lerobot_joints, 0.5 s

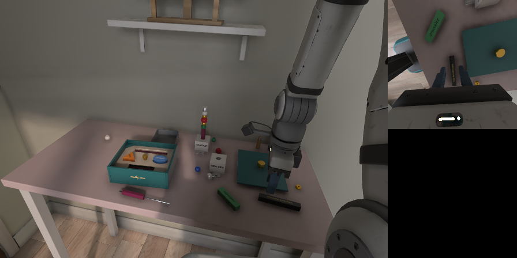R joints 3 28 138 1 15 -80, 409 -15 65, 0 1 -100, 97 -24 0, 32. Torso joints 510. Base. Camera -28 170 468, 86 5 -50, 8 -100 4
{"j1.pos": 2.6, "j2.pos": 27.6, "j3.pos": 137.7, "j4.pos": 1.2, "j5.pos": 14.7, "j6.pos": -80.1, "grip.pos": 29, "t1.pos": 509.7, "forward.pos": 0.0, "left.pos": 0.0, "turn_left.pos": 0.0}

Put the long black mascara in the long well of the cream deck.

{"j1.pos": 4.9, "j2.pos": 31.5, "j3.pos": 137.8, "j4.pos": -0.4, "j5.pos": 10.7, "j6.pos": -80.8, "grip.pos": 29, "t1.pos": 509.7, "forward.pos": 0.0, "left.pos": 0.0, "turn_left.pos": 0.0}
